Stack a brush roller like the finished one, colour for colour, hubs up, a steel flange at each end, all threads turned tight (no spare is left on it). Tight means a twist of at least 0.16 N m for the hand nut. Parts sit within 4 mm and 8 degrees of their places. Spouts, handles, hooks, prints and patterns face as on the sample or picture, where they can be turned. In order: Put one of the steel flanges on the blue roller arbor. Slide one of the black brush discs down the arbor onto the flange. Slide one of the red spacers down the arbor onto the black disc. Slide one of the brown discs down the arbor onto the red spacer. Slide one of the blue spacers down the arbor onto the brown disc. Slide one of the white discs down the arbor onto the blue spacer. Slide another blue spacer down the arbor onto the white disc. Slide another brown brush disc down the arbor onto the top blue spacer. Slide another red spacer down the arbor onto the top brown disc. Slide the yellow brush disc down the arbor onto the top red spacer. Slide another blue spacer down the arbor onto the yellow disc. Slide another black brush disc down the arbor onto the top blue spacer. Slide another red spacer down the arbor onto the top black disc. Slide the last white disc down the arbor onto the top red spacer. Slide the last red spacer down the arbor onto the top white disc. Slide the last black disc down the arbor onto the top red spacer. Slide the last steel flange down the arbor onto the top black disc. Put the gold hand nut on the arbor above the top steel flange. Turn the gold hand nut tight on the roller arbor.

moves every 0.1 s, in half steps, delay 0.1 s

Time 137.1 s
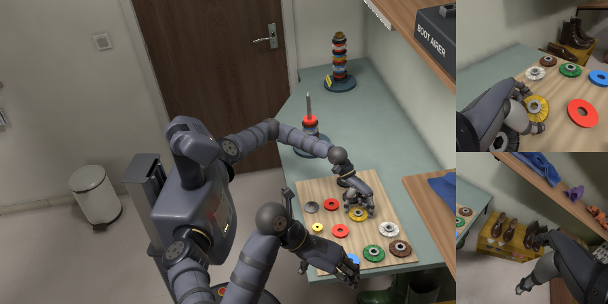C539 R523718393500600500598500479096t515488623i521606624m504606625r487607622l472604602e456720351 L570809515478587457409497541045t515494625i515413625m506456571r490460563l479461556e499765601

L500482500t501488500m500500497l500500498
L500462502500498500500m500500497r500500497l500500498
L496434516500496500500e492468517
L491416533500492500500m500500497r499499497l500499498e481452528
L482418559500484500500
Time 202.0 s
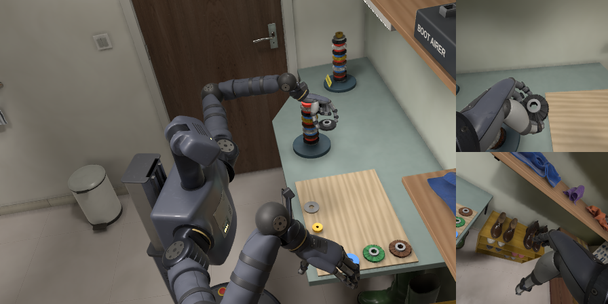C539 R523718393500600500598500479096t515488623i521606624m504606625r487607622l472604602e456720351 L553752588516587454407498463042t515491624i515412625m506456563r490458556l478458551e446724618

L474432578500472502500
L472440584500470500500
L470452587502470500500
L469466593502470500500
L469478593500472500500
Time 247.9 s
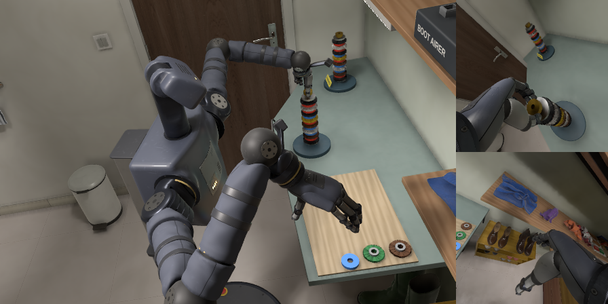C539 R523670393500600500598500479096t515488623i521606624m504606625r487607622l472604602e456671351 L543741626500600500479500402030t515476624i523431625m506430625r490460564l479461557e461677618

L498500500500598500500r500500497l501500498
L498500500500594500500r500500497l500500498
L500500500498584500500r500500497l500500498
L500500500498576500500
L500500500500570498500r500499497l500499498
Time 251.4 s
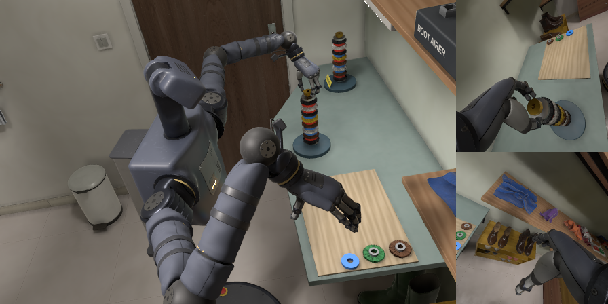C539 R523670393500600500598500479096t515488623i521606624m504606625r487607622l472604602e456671351 L542741626499600501427499568045t515483624i524424625m506424625r490459563l478461556e456686619

L500500500500410498500r500500502
L500498500500418498500l501500502
L500498500500428498500r500501501
L500500500500436500500r500501501
L500500498498438500500l500500501e505452488
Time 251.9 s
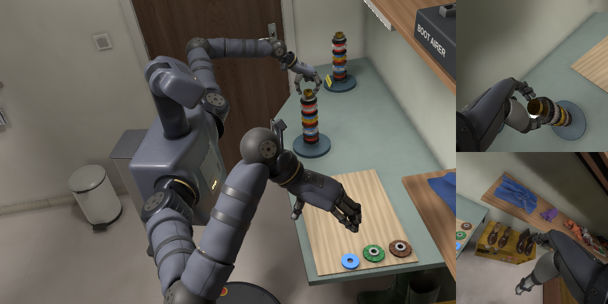C539 R523670393500600500598500479096t515488623i521606624m504606625r487607622l472604602e456671351 L542741626500600501400500499045t515483624i523423625m506424625r490459566l479461559e442673617

L500500498498438500500
L500500498500438500500e510484497
L500500500500436500500
L502498502500424498500
L502500502500410498500
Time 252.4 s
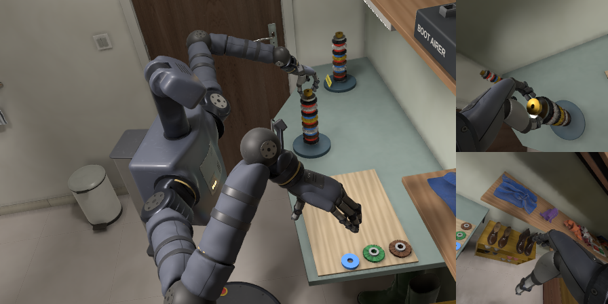C539 R523670393500600500598500479096t515488623i521606624m504606625r487607622l472604602e456671351 L542741626499600500417499444045t515483624i523423625m506424625r490460566l478461559e445666615

L502500500500400500500
L502500500500394500500t500499500
L502500500502418500500t500495500i500504500m500504500
L500502500500458502500
L498500502500486502500t500495500i500504500m500504500
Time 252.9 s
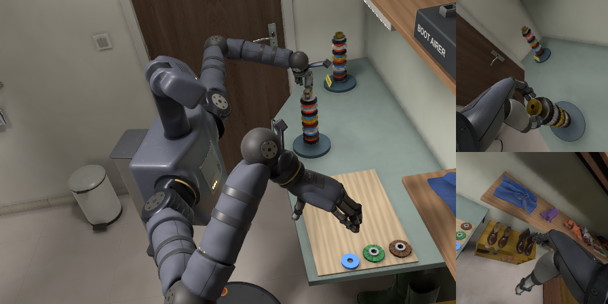C539 R523670393500600500598500479096t515488623i521606624m504606625r487607622l472604602e456671351 L543741626501600501483501402040t515481625i523425625m506426625r490460566l478461559e459674618

Lt500495500i500504500m500504500
Li500504500m500504500
Lt500501500i500504500m500504500
Lt500498499i501500500m500501500
Lt501486497i500504499m500505498r500500498l501500499
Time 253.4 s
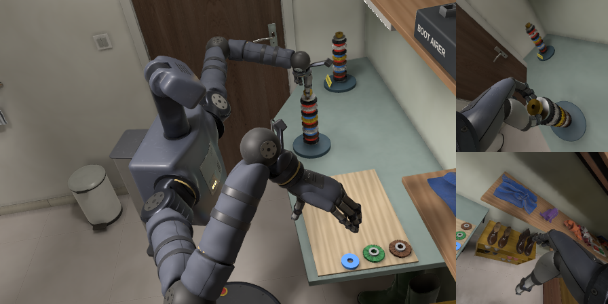C539 R523670393500600500598500479096t515488623i521606624m504606625r487607622l472604602e456671351 L542741626500600500486500401033t515478625i524430625m506430625r490460566l478461559e461676618

L498500498498528500500t502475493i499509498m499509497r500500497l501500497
L500500500500572500500t502470490i498513496m499513495e440460494
L498500500500600500500t502472491r500500497l501500497
L498500500498608500500r500500497
L498500502498598500500m500514495l500500498
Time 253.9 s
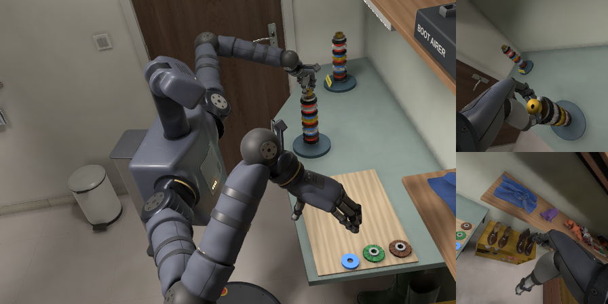C539 R523670393500600500598500479096t515488623i521606624m504606625r487607622l472604602e456671351 L542741625499600500437499422029t516475624i524431625m506430625r490460562l479461556e452669617

L500500500500578498500t501473491i499513497r500500497l500500498e471474489
L500500500500564498500l500500498
L500500502500560498500
L500500502500562498500t500479494i498510498m500511497r500499497l500499498e481550512
L500500502500564500500t499481495i498508498m500509497e482578518
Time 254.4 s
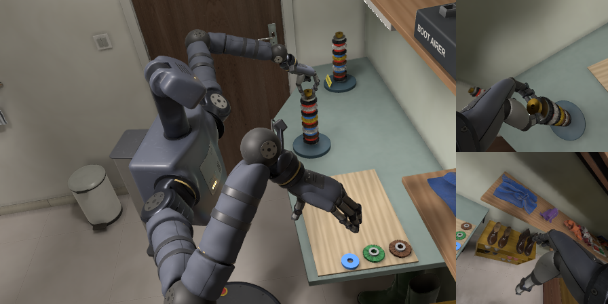C539 R523670393500600500598500479096t515488623i521606624m504606625r487607622l472604602e456671351 L542741626500600500402500479029t516475624i524431625m506430625r490460559l479460553e444665615

L502500502500566500500t499478493i498510497m500511496
L502500502500572500500t500475492i499512497m500512496r499499499l500499499
L502500500500582500500t500472491i499513497m500513496
L502500500500592500500r499498499l500499499
L502500500500602500500m500513495
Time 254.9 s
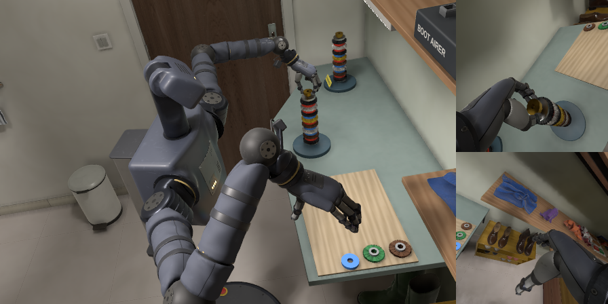C539 R523670393500600500598500479096t515488623i521606624m504606625r487607622l472604602e456671351 L542741626500600500407500537029t516475624i524431625m506430625r490459557l478459551e445681619

L502500500500608500500
L502500500502612500500
L502500498502612502500
L502500498502612502500
L502500498500606502500
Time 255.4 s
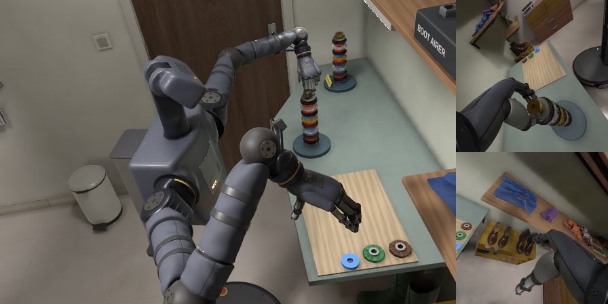C539 R523670393500600500598500479096t515488623i521606624m504606625r487607622l472604602e456671351 L542741626501600500489500599029t516475624i524431625m506430625r490458556l478458551e470689618

L500500498500568502500
Lt499473491i498513496
hold
hold
L500500498502498502500t499479494i498509498m500510497
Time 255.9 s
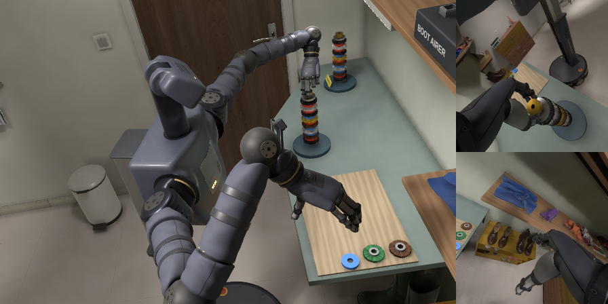C539 R523670393500600500598500479096t515488623i521606624m504606625r487607622l472604602e456671351 L542741626501600499529500596029t516475624i524432625m506430625r490458556l478458551e484692614

L502500498502494502500t500493498i499503499m500504499
L502500498502492502500t501501500i500499500m500499500
L500500498500494502500t501502500i500498500m500498500
L500500498500494502500t500503500i500497500m500497500
L500500500500486500500t500503500i500496500m500496500
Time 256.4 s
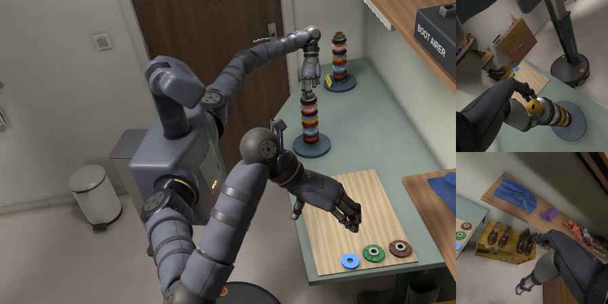C539 R523670393500600500598500479096t515488623i521606624m504606625r487607622l472604602e456670351 L542741626500600499524501597034t516479624i524430625m506428625r490458556l478458551e484692614

L500500500502452500500t499506500i500494500m500496500r500500503l500501504
L498500500502414500500t499504500m500497500r500501504l500501503
L496498502500396500500r500502507l501502506e393478526
L496498502498392498500m500499500r500501504l500501503
L498498500498392498500r500499503l500500503
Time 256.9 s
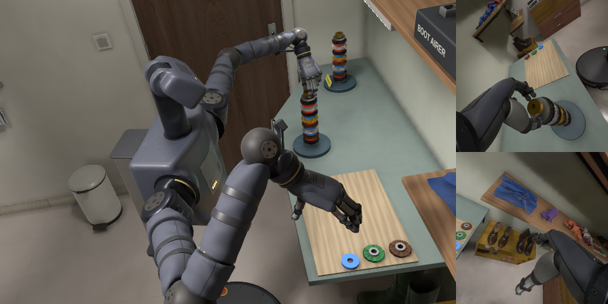C539 R523670393500600500598500479096t515488623i521606624m504606625r487607622l472604602e456671351 L542741626499600501462499592045t515483624i524423625m506424625r490459562l478460556e469689618

L498500498500394500500r500500502l500500502e396472500
L500500498500400500500r500500502
L500498500500406498500
L498498500500416498500i499500500r500500502l501500501
L498500500500426498500
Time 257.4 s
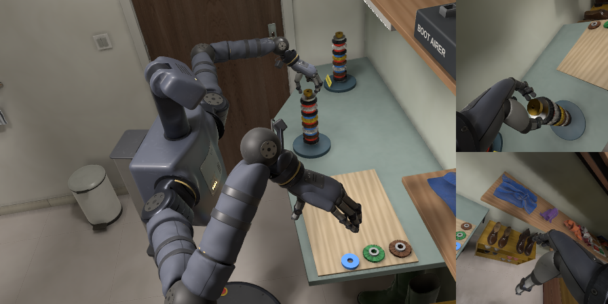C539 R523670393500600500598500479096t515488623i521606624m504606625r487607622l472604602e456671351 L542741626499600500406499533045t515484624i524423625m506423625r490459564l478460558e445680618

L500500500500434498500r500501501e491450489
L502500498500436500500
L502500496498436500500e509466493
L500500498498436500500
L500498500500436500500e516500502
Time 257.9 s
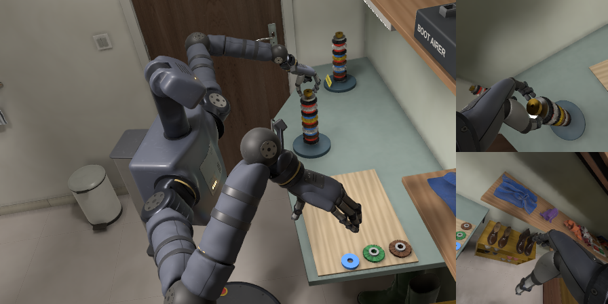C539 R523670393500600500598500479096t515488623i521606624m504606625r487607622l472604602e456671351 L542741625500600500406499465045t515484624i523423625m506423625r490460566l479460559e443667616

L502500502500424500500
L502500502500410498500
L502500502502400500500
L502500500502396500500t500498500i500501500m500502500
L500500500500422500500t500495500i500505500m500505500
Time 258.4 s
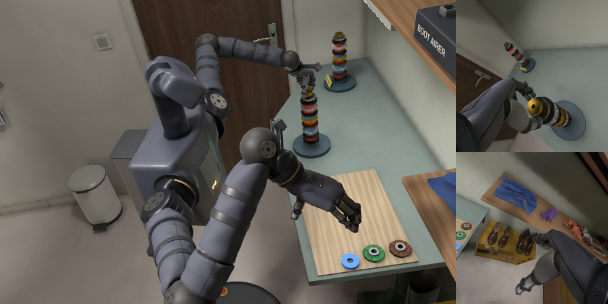C539 R523670393500600500598500479096t515488623i521606624m504606625r487607622l472604602e456671351 L542741626500600500458500409045t515484624i523423625m506423625r490460566l479460559e452671617

L500502500500462500500t500495500
L498500500500488502500t500495500i500504500m500505500
L496500500t500496500i500504500m500505500
Lt500496500i500504500m500505500
Lt500501500i500504500m500499500
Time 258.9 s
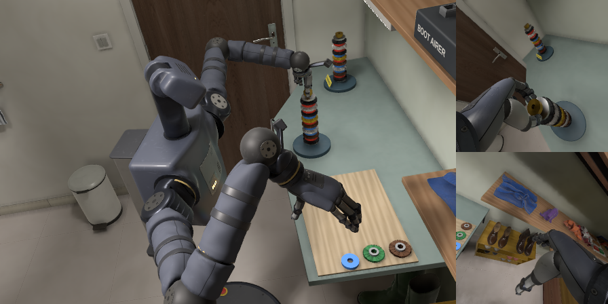C539 R523670393500600500598500479096t515488623i521606624m504606625r487607622l472604602e456671351 L542741626500600500484500401033t515478625i523429625m506430626r490460566l479460559e460677618

Lt500492498i500503499m500504498
Lt501481495i499507498m500509497r500500497l500500498
L500500500500532500500t502472491i499512497m500514495
L500500500500576500500t502473491i498513497r500500497l501500497e438462494
L498500500498602500500t503472491m499514495r500500497
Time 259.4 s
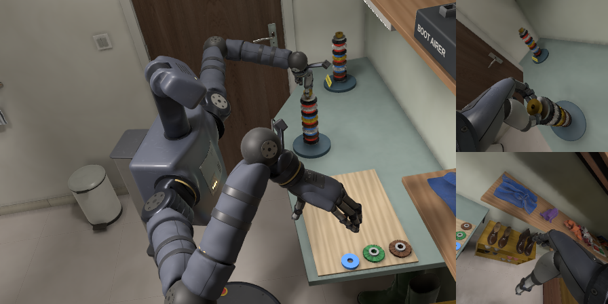C539 R523670393500600500598500479096t515488623i521606624m504606625r487607622l472604602e456671351 L542741626499600500468500405029t515476624i524431625m506431625r490460563l478460557e458675618

L498500500498606500500l501499498
L500500500498594500500i498513496r500500497l500500498
L500500498500578498500
L500500500500566498500t501474491i499514496r500499497l500500498
L500500500500562500500
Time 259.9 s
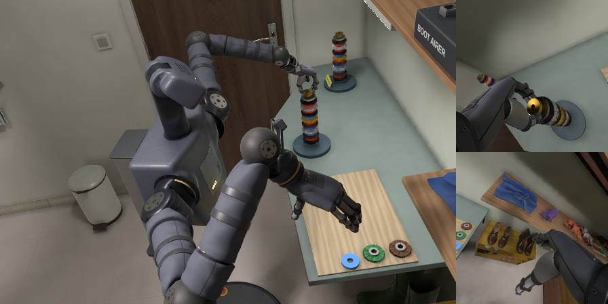C539 R523670393500600500598500479096t515488623i521606624m504606625r487607622l472604602e456671351 L542741626500600500408500461029t516475624i523431625m505431625r490460560l479460554e444666615

L500500500500562500500r500499498l500499498e487546511
L500500500500564500500e487570515
L500500500500566500500t500473491r500499498l500499498
L500500500500574500500
L500500500500584500500
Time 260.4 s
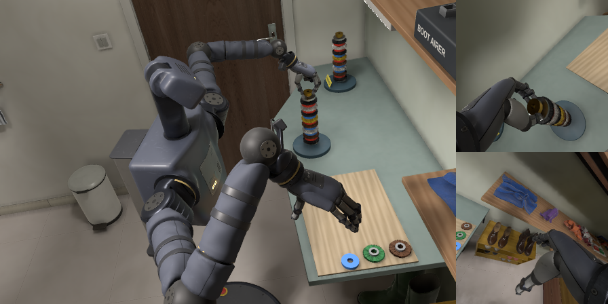C539 R523670393500600500598500479096t515488623i521606624m504606625r487607622l472604602e456671351 L542741626500600500402500519029t516475624i524431625m505431625r490459557l478459551e442678618

L502500498500592500500r500498499l500499500
L502500500500602500500
L502500500500608500500
L502500498502610500500
L500500498502612500500
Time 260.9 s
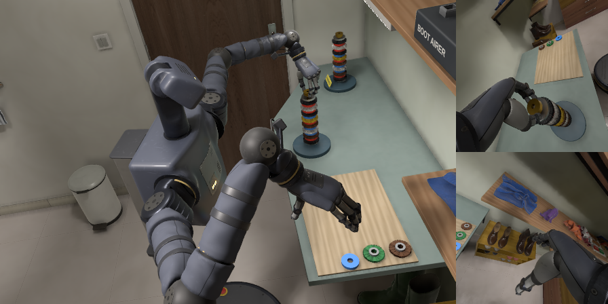C539 R523670393500600500598500479096t515488623i521606624m504606625r487607622l472604602e456671351 L542741626500600499454501589029t516475624i524431625m505431625r490457556l478458551e460688619

L500500498502612500500
L500500498500598502500
L500498498500556502500
L500498498502518502500
hold
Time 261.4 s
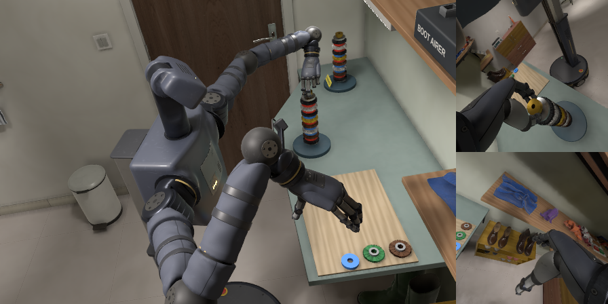C539 R523670393500600500598500479096t515488623i521606624m504606625r487607622l472604602e456671351 L542741626500600499528501596029t516475624i524431625m505432625r490457556l478458551e484692614

hold
L500500498502498500500t499482495i499509498m501509497
L500500498502494500500t500496499i500502499m500502499
L500498498500492500500t500501500i500499500m500499500
L500500500500492500500t500502500i500497500m499498500
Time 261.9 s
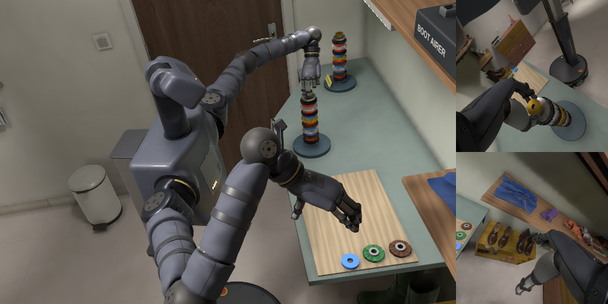C539 R523670393500600500598500479096t515488623i521606624m504606625r487607622l472604602e456671351 L542741626500600500526500597031t516477624i524431625m506431625r490457556l478458551e484692614

L500500500500494500500t500502500i500496500m500496500
L500500500500488500500t500505500i500494500m500495500r500501501l500500501
L498500500502452500500t500506500m501494500r500502504l501502503
L498500500502416500500t499504500i499497500r500501503l501502506
L496498502500400500500t499501500r500502506l500501503
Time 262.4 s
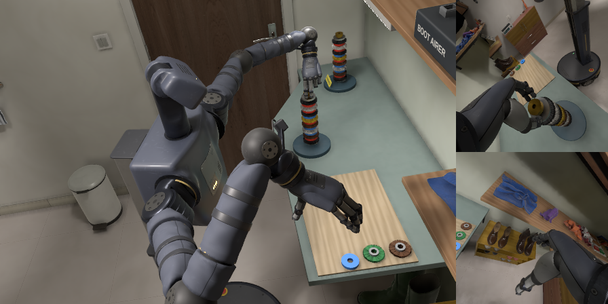C539 R523670393500600500598500479096t515488623i521606624m504606625r487607622l472604602e456671351 L543741626500600501500499600044t516483624i524424625m506424625r490458558l478459553e480692616

Re502500500 L496498502498396498500r500501504l501502503e392480518
L498500500498394498500r500500504l501502503
L500500498498396498500r500500503
L500500498500400500500l500500502
L500498500500402498500r500500502
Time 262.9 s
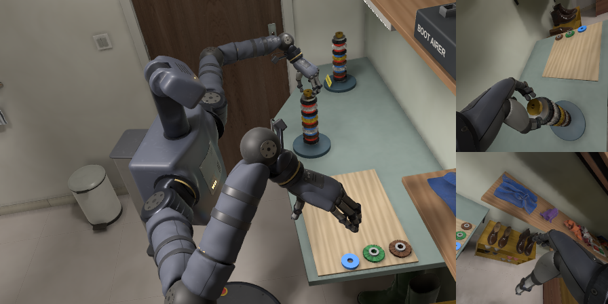C539 R523670393500600500598500479096t515488623i521606624m504606625r487607622l472604602e456671351 L542741626499600500419499558045t515483624i523424625m506423625r490459564l479462558e453686619

L498498500500414498500r500500502l500499501
L498498500500426498500
L500500500500432500500e489450489
L502500498500434500500
L502500496500434500500e507466493
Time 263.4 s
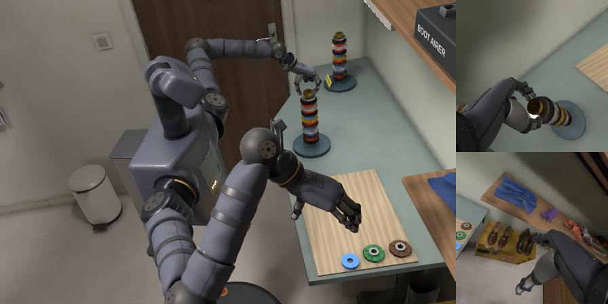C539 R523670393500600500598500479096t515488623i521606624m504606625r487607622l472604602e456671351 L542741626499600500401499489045t515483624i523424625m506423625r490459566l479461560e442673617

L500500498500434500500e508490499
L500500500500428500500
L500500502500418498500
L502500502500410498500
L504500502500402500500
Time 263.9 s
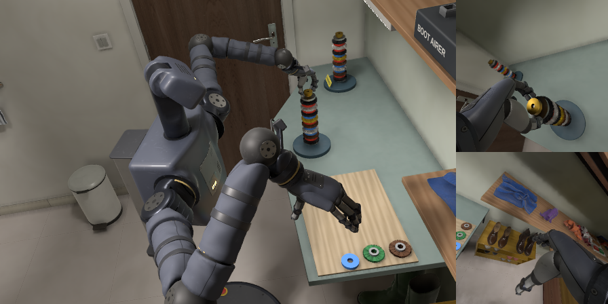C539 R523670393500600500598500479096t515488623i521606624m504606625r487607622l472604602e456671351 L542741626500600500430500429045t515483624i523424625m506423625r490459566l479461560e446670617

L502500500500410500500t500495500i500504500m500505500
L500500500500444500500
L498500500500476502500t500495500i500504500
Lt500496500i500504500m500505500
L498500500t500496500
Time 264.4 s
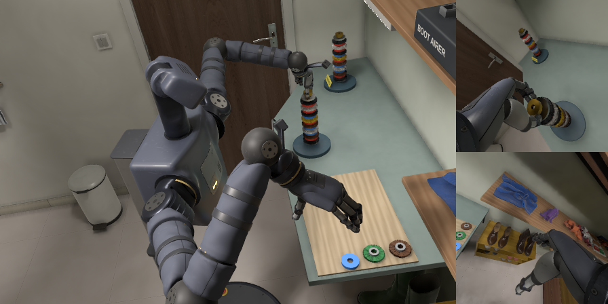C539 R523670393500600500598500479096t515488623i521606624m504606625r487607622l472604602e456671351 L542741626500600500476500403035t515478624i523428625m506428625r490459566l479461560e458677618

Lt500496500i500504500m500505500
Lt500494499i500502500m500502499r500500499
L500502500500500500500t501483495i499507498m500507497r500500497l500500498
L500502500500514500500t502473491i499512497m500512495
L500500500500554500500t503473491m500513495r499500497l501500497e458476496
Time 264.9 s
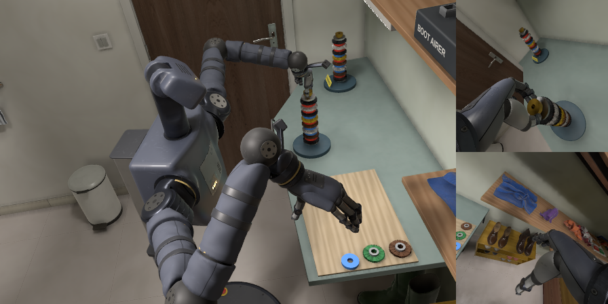C539 R523670393500600500598500479096t515488623i521606624m504606625r487607622l472604602e456671351 L542741626500600500475500403030t515476624i524431625m506430625r491459565l479461559e458677618

L500500500500588500500t502473491i498513496m500514495r499500497
L500500500498596498500i498513497r500500497l501499498
L500500500498592500500r500500497l501500498
L500500500500582500500r500500497l500500498
L500500500500572498500
